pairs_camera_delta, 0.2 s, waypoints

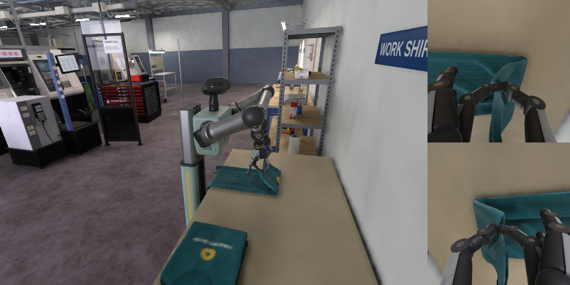R 293 170 1384, 17 93 32, -94 6 34, 0, tips 0 -13 143, 23 78 145, 0 4 141, -23 78 145. L 359 93 1575, 16 93 32, 94 -5 -34, 0, tips 0 12 144, 23 -78 145, 0 -1 141, -23 -86 142. Base. Camera 822, -3 -93 -36

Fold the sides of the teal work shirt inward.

R: position x=+3 y=+0 z=-1 rotation rx=+0.0 ry=+0.1 rz=-0.1 thumb thumb_x=+0 thumb_y=+27 thumb_z=-15 index index_x=+0 index_y=+0 index_z=+0 middle middle_x=+0 middle_y=-30 middle_z=-20 ring ring_x=+0 ring_y=+0 ring_z=+0 | L: position x=+3 y=+0 z=-1 rotation rx=+0.0 ry=+0.1 rz=-0.1 thumb thumb_x=+0 thumb_y=-28 thumb_z=-17 index index_x=+0 index_y=+0 index_z=-1 middle middle_x=+0 middle_y=+30 middle_z=-21 ring ring_x=+0 ring_y=+0 ring_z=+0 | base forward=-3 left=+0 turn_left=+0.0
